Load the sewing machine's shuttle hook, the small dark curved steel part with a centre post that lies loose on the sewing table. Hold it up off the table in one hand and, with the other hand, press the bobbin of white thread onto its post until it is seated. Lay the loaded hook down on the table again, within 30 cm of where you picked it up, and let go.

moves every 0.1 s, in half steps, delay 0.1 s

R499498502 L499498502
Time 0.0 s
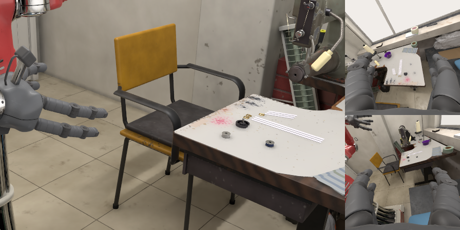C524 R461575432551525582578528443126t518426647i518574647m482574647r482426647e367607406 L497530571586537464450540423126t518574647i518426647m482426647r482574647e434557657

R509506510498502493500t500504500i500496500m500496500r500504500 L518508504499498504500t500496500i500504500m500504500r500496500
R523518525496506482500t500507500i500493500m500493500r500507500 L548524508497494509500t500493500i500508500m500508500r500492500
R534530537494508473500t500510500i500491500m500491500r500509500 L573542510494490513500t500490500i500510500m500510500r500490500
R536534542495508471500t500510500i500490500m500490500r500510500 L583554511493488515500t500490500i500510500m500510500r500490500
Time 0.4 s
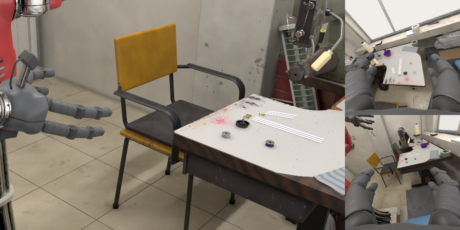C524 R464578435555523580578520441120t518432647i518568647m482568647r482432647e367610408 L503533572585540466451537421120t518568647i518432647m482432647r482568647e434556657

R535536546493510470500t500508500i500490500m500490500r500510500 L585562512492486516500t500491500i500510500m500510500r500490500
R533536547493512470500t500506500i500489500m500489500r500511500 L583568509494486517500t500494500i500510500m500510500r500490500
R530538548491512471500t500505500i500489500m500489500r500511500 L578574506495486515500t500495500i500511500m500511500r500489500
R529540550491512471500t500506500i500489500m500489500r500511500 L575578502493486515500t500494500i500511500m500511500r500489500
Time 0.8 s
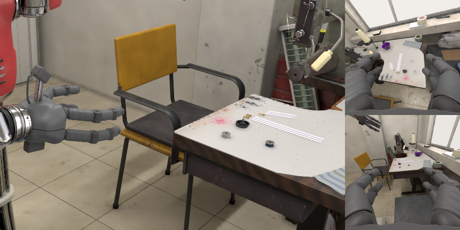C524 R472586444564513575576501435097t518443647i518555647m482555647r482445647e367620416 L521547574583549472455527415097t518557647i518445647m482445647r482555647e436555656

R525538551491512471500t500507500i500489500m500489500r500511500 L569582502493486515500t500493500i500511500m500511500r500489500
R522540554491512471500t500507500i500489500m500489500r500511500 L565586501493486515500t500492500i500511500m500511500r500489500e537506485
R517540556490514473500t500508500i500489500m500489500r500511500 L559590499495484515500t500492500i500512500m500512500r500489500
R512538559490514473500t500508500i500489500m500489500r500511500 L556590498495484515500t500492500i500512500m500512500r500488500
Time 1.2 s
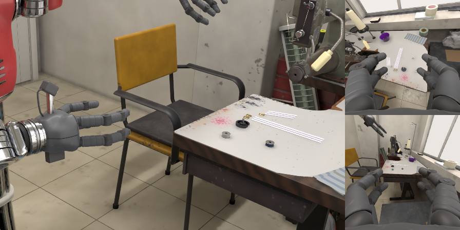C524 R477594455573505569568481429075t518451647i518542647m482542647r482458647e365630427 L535565575579556477461518410074t518548647i518458647m482458647r482542647e442554654

R507536559488514473500t500509500i500495500m500495500r500505500 L549592500495484515500t500492500i500512500m500512500r500488500
R503536560488516473500t500508500i500495500m500495500r500505500 L547596499493484515500t500492500i500511500m500511500r500488500
R498536563488516475500t500509500i500496500m500496500r500504500 L543598498495482515500t500491500i500511500m500511500r500489500
R494532561487516477500t500505500 L539598498495480515500t500490500i500506500m500506500r500494500
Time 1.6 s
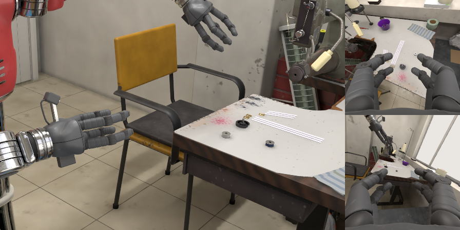C524 R479602467580495560555464425056t518462647i518534647m482534647r482466647e360639441 L546586575575564484470511405050t518538647i518472647m482472647r482528647e451555650

R490528560487516477500t500505500 L534598499495480515500t500489500i500504500m500504500r500496500
R484526560487518477500t500504499i500494499m500494499r500506499 L532600500495480515500t500489500
R477524562487518477500t500510497i500486496m500486496r500514496 L529604501495476515500t500494498i500511497m500511497r500489497
R474518559486518478500t500501500i500501500m500501500r500499500 L525604500495474515500t500482493i500528488m500528488r500472488
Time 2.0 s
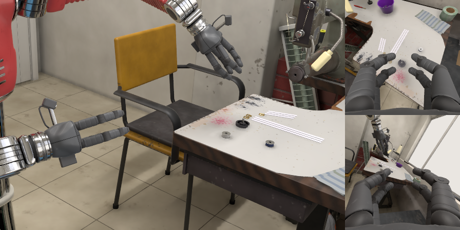C524 R476609480586486550536447423039t518470646i518526646m482526646r482474646e350647458 L554610575568573493486504401028t518524647i518480646m482480646r482520646e462559643

R471514555486518478500 L521596501495476515500t500499500i500501500m500501500r500500499
R467512552486518480500 L516584503495478515500t500502502i500490503m500490503r500511503
R474506538490514486500t500499500 L509556503497484509500m500485505r500515505
L502524501i500492502
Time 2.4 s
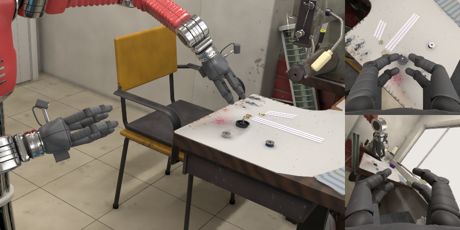C524 R471611490589479541520437425045t518469647i518530647m482530647r482470647e342649468 L557627575561579500500500400022t518521646i518483645m482483646r482518645e468563638

R497498503 L500502500
hold
hold
hold
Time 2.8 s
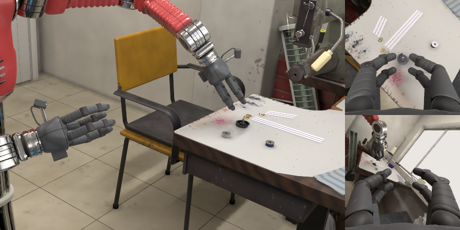C524 R470611491589478540518436425046t518469646i518531647m482531647r482469647e340649470 L557629575561579501502500400027t518522647i518479647m482478647r482522646e470565636

hold
R498494499 L498494499
hold
L499494502
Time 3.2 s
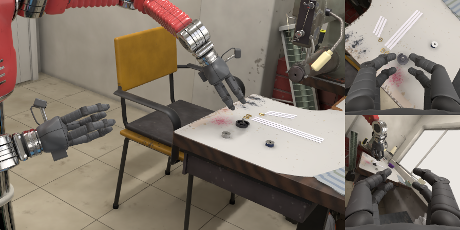C524 R470611490589478540518436425046t518469646i518531647m482531647r482469647e340649470 L557628575561579501502500400027t518522647i518479647m482478647r482522646e470565636

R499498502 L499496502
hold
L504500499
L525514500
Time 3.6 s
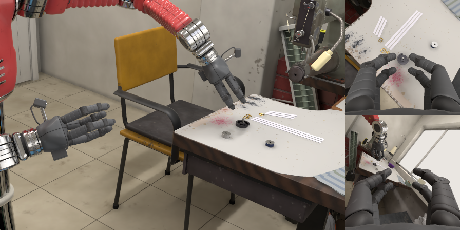C524 R470611491589478540518436425046t518469646i518531647m482531647r482469647e340649470 L557628575561579501502500400027t518522647i518479647m482478647r482522646e469565636

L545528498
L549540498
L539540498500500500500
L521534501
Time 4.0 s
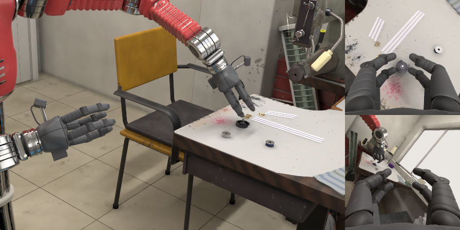C524 R470611491589478540518436425046t518469646i518531647m482531647r482469647e340649470 L566635575561579501502500400027t518522647i518479647m482478647r482522646e473568632

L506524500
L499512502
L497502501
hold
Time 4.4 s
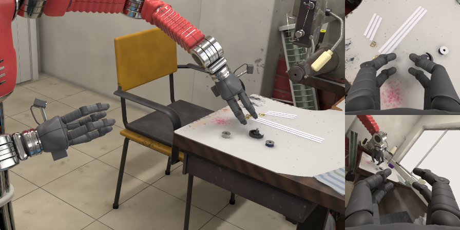C524 R470611491589478540518436425046t518469646i518531647m482531647r482469647e340649470 L567640575561579501502500400027t518522647i518479647m482478647r482522646e475570630

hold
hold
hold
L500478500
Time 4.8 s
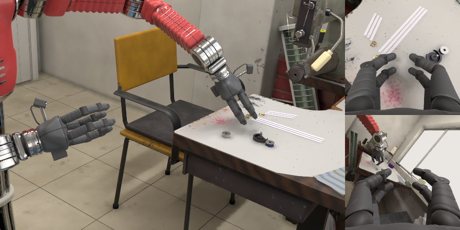C524 R470611491589478540518436425046t518469646i518531647m482531647r482469647e340649470 L567640575561579501502500400027t518522647i518479647m482478647r482522646e475570630

L499460496
L499444478
L497446459e513492486
L497462429e529502464
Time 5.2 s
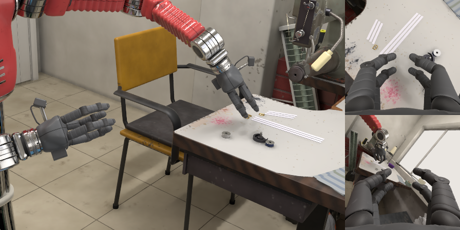C524 R470611491589478540518436425046t518469646i518531647m482531647r482469647e340649470 L567632572561579501502500400027t518522647i518479647m482478647r482522646e475569630

L497484415e535508453
L496494418e534514450
Re500500506 L498494438
L496496467
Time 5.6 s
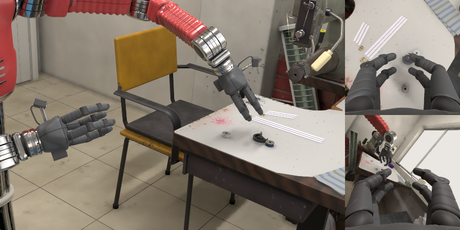C524 R470611491589478540518436425046t518469646i518531647m482531647r482469647e340649470 L567629555561579501502500400027t518522647i518479647m482478647r482522646e482571620

L498496489
hold
hold
L523512500
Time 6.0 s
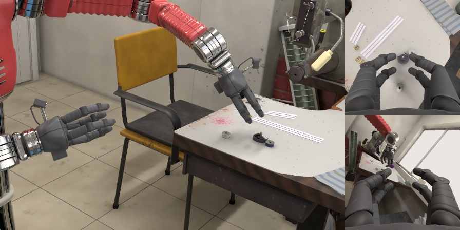C524 R470611491589478540518436425046t518469646i518531647m482531647r482469647e340649471 L566628553561579501502500400027t518522647i518479647m482478647r482522646e483571619

L547528499
L554540497
L546540497
L526536498500500500500
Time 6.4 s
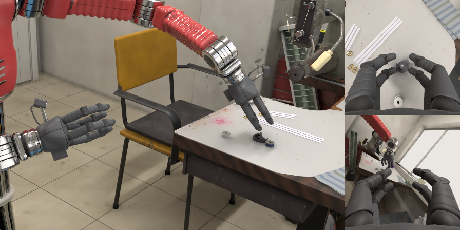C524 R470611491589478540518436425046t518469646i518531647m482531647r482469647e340649471 L575635552561579501502500400027t518522647i518479647m482478647r482522646e485573614

L508528501
L499514502
hold
hold
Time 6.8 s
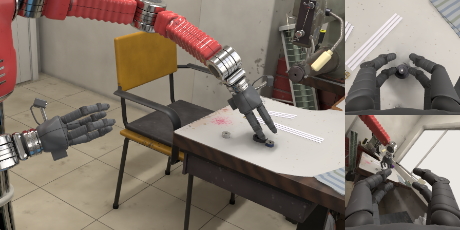C524 R470611491589478540518436425046t518469646i518531647m482531647r482469647e340649471 L577640552561580501502500400027t518522647i518479647m482478647r482522646e487576611

Lt500498500i500502500m500502500r500499500
Lt500495500i500505500m500505500r500496500
hold
Lt500495500i500505500m500505500r500496500
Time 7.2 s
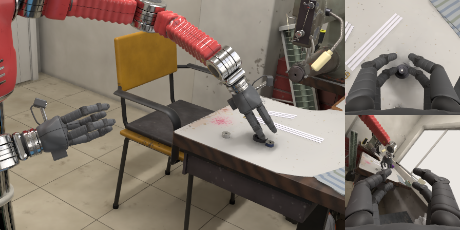C524 R470611491589478540518436425046t518469646i518531647m482531647r482469647e340649471 L577640552561579501502500400021t518518647i518481647m482481647r482520646e487576611

Lt500495500i500505500m500505500r500495500
Lt500495500i500505500m500505500
Lt500495500i500505500m500505500r500495500
Lt500495500i500505500m500505500r500495500
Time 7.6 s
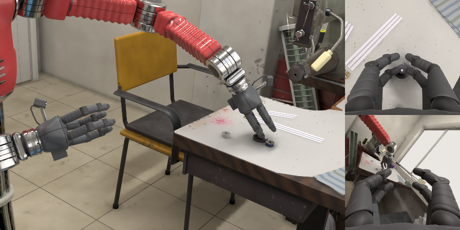C524 R470611491589478540518436425046t518469646i518531647m482531647r482469647e340649471 L577640552561580501502500400009t518512646i518487647m482487647r482515646e487576611

Lt500495500i500505500m500505500r500495500
Lt500495500i500505500m500505500r500495500
Lt500496500i500505500m500505500r500495500
Lt500499500i500503499m500504499r500497499
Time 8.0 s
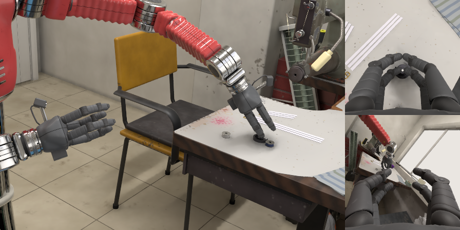C524 R470611491589478540518436425046t518469646i518531647m482531647r482469647e340649471 L577640552561579501502500400000t518506647i518492647m482491647r482510647e487576611

Lt500492496i500512494m500513494r500487494
Lt500498498i500505497m500505497r500495497
hold
R499496502 L497494501t500498499r500496498
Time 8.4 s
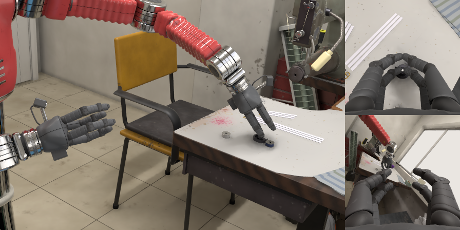C524 R470611491589478540518436425046t518469646i518531647m482531647r482469647e340649471 L577640552561580501502500400000t518506646i518494646m482492647r482510646e487576611

R507494504509498503500 L498476499499500502500
R513494506519496506500 L498454499497498508500m500505498
R515494507522494510500 L490434492494496519500
R515492507522494510500 L478424484490494530500
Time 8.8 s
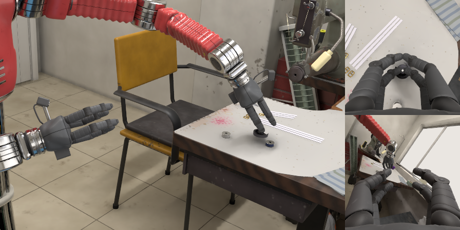C524 R472611491589477540521443421046t518469646i518531647m482531647r482469647e341649472 L577634552558582501503499400000t518506646i518494646m482492647r482510646e487575611

R515492507524494510500 L461424472488496536500t500498499i500503499
R515494507524494510500 L451434464489496539500
R513494506522494510500 L442444459489494539500
R513494506521494512500 L438448453489494539500i500503498
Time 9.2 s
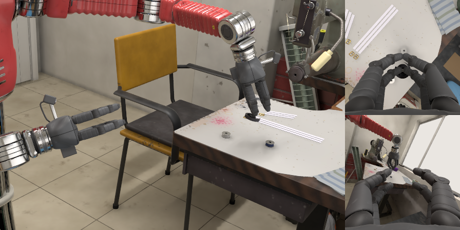C524 R475610493589477540529459414046t518469646i518531647m482531647r482469647e345649476 L568621546535593495507492401000t518507646i518493646m482492647r482510646e489570608

R513494506523494512500 L431454453490494537500
R512494508524494510500 L426458450487494538500
R511494506522494510500 L423464448487494538500i500504499
R511494506522496510500e512498508 L421468446489494539500e508490475
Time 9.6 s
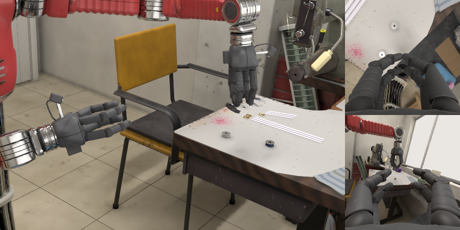C524 R478609494589477541535476410046t518469646i518531647m482531647r482469647e348649480 L553612536510599488514486402000t518506646i518493646m482492647r482510646e491567603

R513492506524496510500e512500496 L418472444489494539500
R513494506524494510500e512500496 L416476444489494539500
R511494506522494510500e511498491 L415480446489494539500t500497499
R512494508522494510500e510498489 L411482444487494538500
